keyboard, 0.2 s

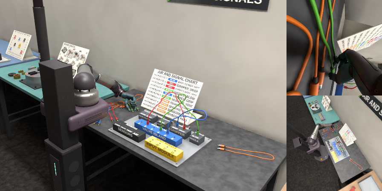R -61 914 1836, 20 64 -74, 97 0 26, 12, tips 14 27 124, 15 67 125, 6 43 73, -10 40 66, -22 39 60. Base. Camera 1726, 1 40 92, 100 -2 0

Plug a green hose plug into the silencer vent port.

> x7 thumb 1 5 0 index 1 -5 0
